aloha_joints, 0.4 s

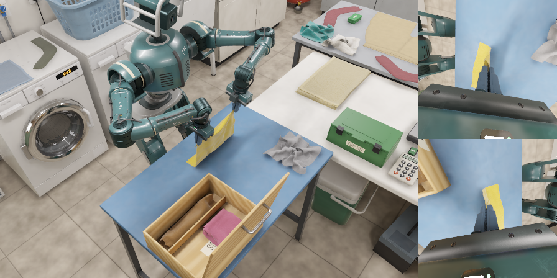R joints 94 42 -91 111 103 -93 -20, 382 -143 987, -17 1 -99, -99 1 17, 3. L joints 96 34 -91 108 106 -93 -15, 380 102 1002, -18 -1 -98, 98 0 -18, 3. Torso joints 397. Base. Camera 1154 -869 2084, -49 50 -72, 74 67 -4
[1.684, 0.598, -1.592, 1.892, 1.845, -1.623, -0.265, 0.02, 1.643, 0.727, -1.593, 1.943, 1.796, -1.622, -0.342, 0.02, 0.397, 0.000, 0.000, 0.000]

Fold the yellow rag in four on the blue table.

[1.634, 0.582, -1.627, 1.840, 1.720, -1.560, -0.313, 0.04, 1.592, 0.701, -1.624, 1.877, 1.673, -1.558, -0.390, 0.04, 0.397, 0.000, 0.000, 0.000]
